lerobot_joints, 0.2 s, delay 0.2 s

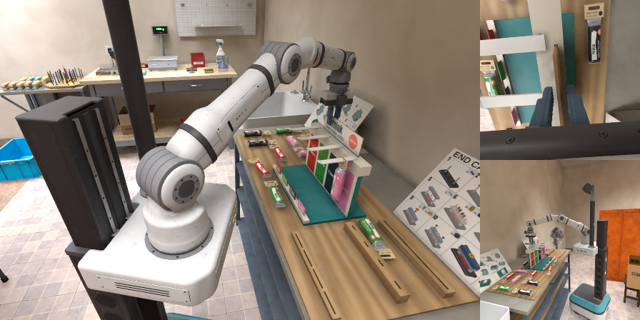R joints -55 57 46 0 77 124, 478 592 1096, 0 0 -100, 94 35 0, 17. Torso joints 606. Base. Camera 289 -429 1491, -15 85 -51, 98 18 -1
{"j1.pos": -54.8, "j2.pos": 56.6, "j3.pos": 46.2, "j4.pos": -0.2, "j5.pos": 77.2, "j6.pos": 124.2, "grip.pos": 16, "t1.pos": 605.9, "forward.pos": 0.0, "left.pos": 0.0, "turn_left.pos": 0.0}

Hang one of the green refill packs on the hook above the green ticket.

{"j1.pos": -54.9, "j2.pos": 55.7, "j3.pos": 44.2, "j4.pos": -0.2, "j5.pos": 80.1, "j6.pos": 123.7, "grip.pos": 47, "t1.pos": 606.0, "forward.pos": -0.1, "left.pos": 0.0, "turn_left.pos": 0.0}
